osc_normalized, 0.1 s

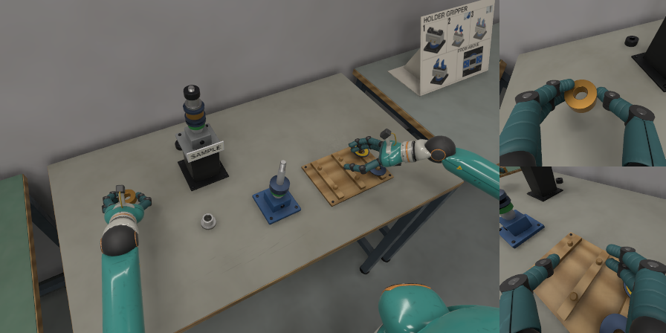R 569 -262 87, 64 54 -55, 65 -76 0, 67, tips 0 -43 145, 12 41 146, -12 42 147. L 717 389 81, 85 -12 -52, -24 -96 -16, 36, tips 0 27 145, 12 -20 145, -12 -31 147. Base. Camera 149 316 824, 55 -29 -78, -44 -90 3

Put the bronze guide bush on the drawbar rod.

[0.000, 0.000, 0.000, 0.000, 0.000, 0.000, -0.07, 0.000, 0.000, 0.000, 0.000, 0.000, 0.000, 0.000, 0.000, 0.000, 0.000, 0.000, 0.000, 0.000, 0.000, 0.000, 0.66, 0.000, 0.000, 0.000, 0.000, 0.000, 0.000, 0.000, 0.000, 0.000, -0.029, -0.023, 0.012]
